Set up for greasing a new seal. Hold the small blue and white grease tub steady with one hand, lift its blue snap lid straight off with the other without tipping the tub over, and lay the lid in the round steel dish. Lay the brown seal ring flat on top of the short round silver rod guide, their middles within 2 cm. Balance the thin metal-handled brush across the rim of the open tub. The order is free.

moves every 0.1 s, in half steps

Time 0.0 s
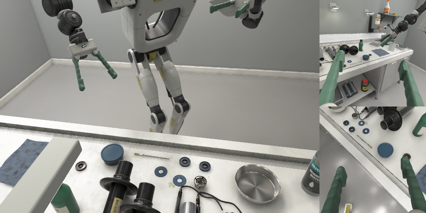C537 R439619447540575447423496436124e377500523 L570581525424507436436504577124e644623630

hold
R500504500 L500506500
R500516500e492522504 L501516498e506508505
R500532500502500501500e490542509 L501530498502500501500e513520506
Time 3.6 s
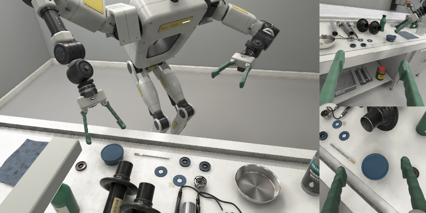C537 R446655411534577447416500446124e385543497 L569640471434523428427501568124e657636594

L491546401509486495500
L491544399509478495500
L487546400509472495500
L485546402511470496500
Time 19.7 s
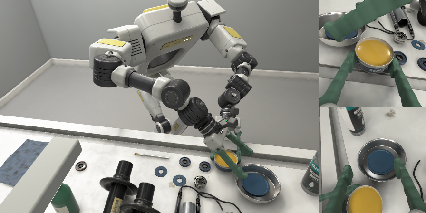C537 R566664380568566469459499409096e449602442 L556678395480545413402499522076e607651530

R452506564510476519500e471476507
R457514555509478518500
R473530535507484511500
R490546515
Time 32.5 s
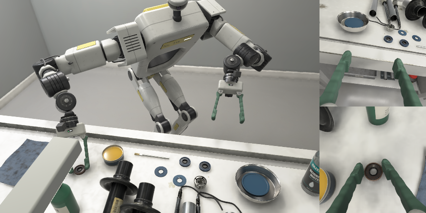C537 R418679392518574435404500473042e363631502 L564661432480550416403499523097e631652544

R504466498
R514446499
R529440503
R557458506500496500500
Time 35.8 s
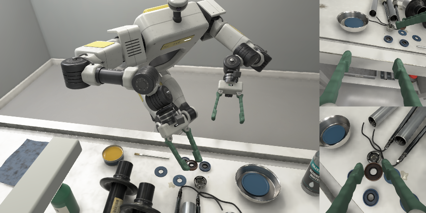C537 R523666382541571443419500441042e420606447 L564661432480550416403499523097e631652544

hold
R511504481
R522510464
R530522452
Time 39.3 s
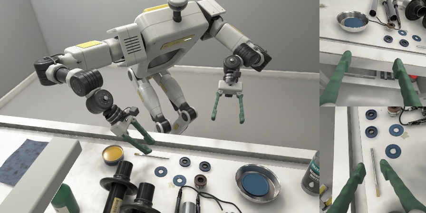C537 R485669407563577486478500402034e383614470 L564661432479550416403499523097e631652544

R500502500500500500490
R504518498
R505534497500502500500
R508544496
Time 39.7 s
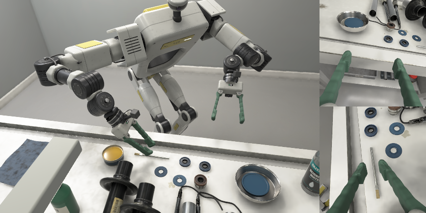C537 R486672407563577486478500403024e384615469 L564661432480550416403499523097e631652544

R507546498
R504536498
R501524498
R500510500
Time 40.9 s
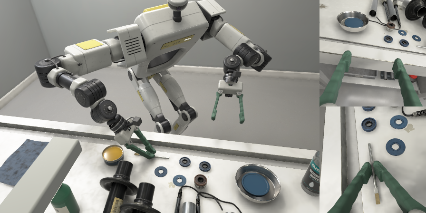C537 R487680407563576485477500403005e384616469 L564661432480550416403499523097e631652544

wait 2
R500490500
R497470500
R493444499
R482434500500502500500
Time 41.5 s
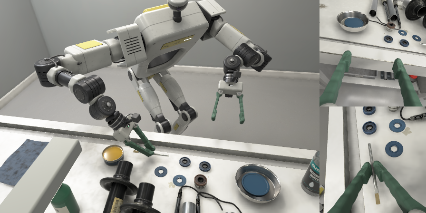C537 R486674407563576485477500403005e383615470 L564661432480550416403499523097e631652544

R452452499500512500500
R422478497502522501500
R408492499502526501500
R405496499500528500500
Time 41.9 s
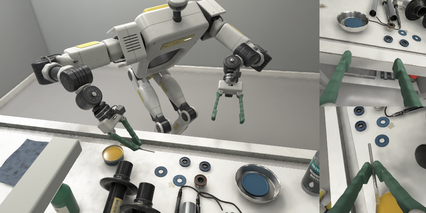C537 R471667406560577477464500407005e376618478 L564661432480550416403499523097e631652544

R406498500500526500500
R412498500500524500500e468524551 Le500502500
R432500498502520501500
R453500500502514501500
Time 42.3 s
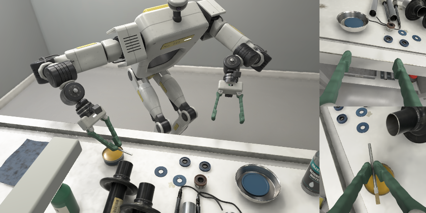C537 R453666406555576466447500415005e369624489 L564661432479550416403499523097e631652544

R478498498
hold
R500502500
hold
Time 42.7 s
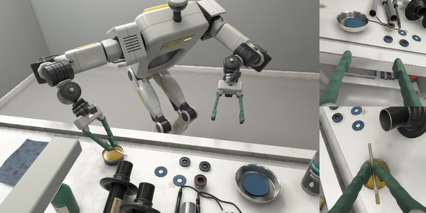C537 R450666406554577465445500416005e368625490 L564661432479550416403499523097e630652544

R500502500
R500512500
R500524500
R500524500
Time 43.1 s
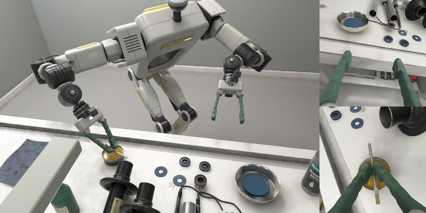C537 R450669406554577465445500416005e368625491 L564661432480550416403499523097e630652544

R500518500
R502510501
R502504501500500500522
hold
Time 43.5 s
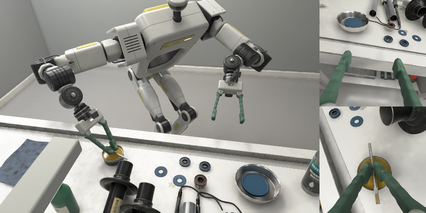C537 R450671406554577465445500416005e367626491 L564661432480550416403499523097e630652544

hold
hold
hold
hold
hold
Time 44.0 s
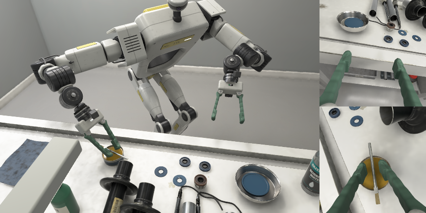C537 R450671406554577465445500416028e367626491 L564661432480550416403499523097e630652544

hold
R500482500
R499464502
R491448511497502497500
R478442523495504496540
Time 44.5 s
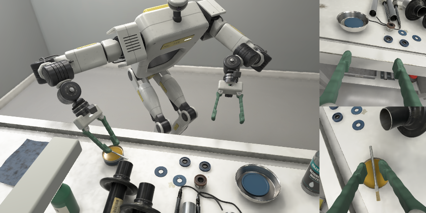C537 R449665407554576464445500417028e367626492 L564661432479550416403499523097e630652544

R464446537495506493540e478514542
R457458545496508492540e474514562
R463470542495508493540e476512560
R475478526497504495500e484502544
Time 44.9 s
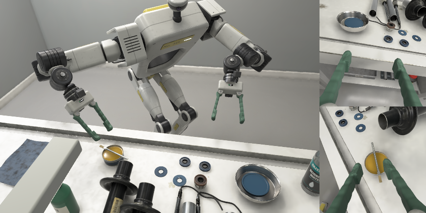C537 R441655415556572458440499420055e362629503 L564661432479550416403499523097e631652544

R488490511500502497500
R497498503
hold
hold
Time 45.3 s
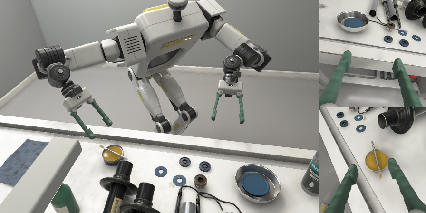C537 R440654417556571457439500421071e361629506 L564661432479550416403499523097e630652544

R500500500
hold
hold
hold
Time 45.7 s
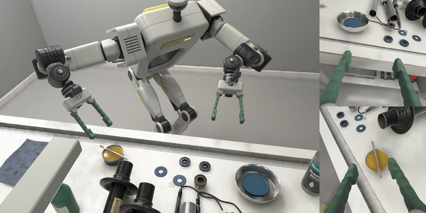C537 R440654417556571457439500421071e361629506 L564661432480550416403499523097e630652544

hold
hold
hold
hold
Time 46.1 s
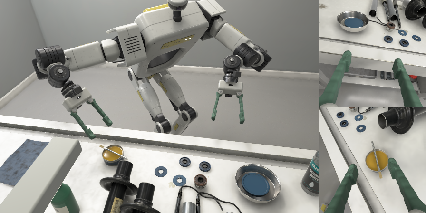C537 R440654417556571457439500421071e361629506 L564661432480550416403499523097e630652544

done
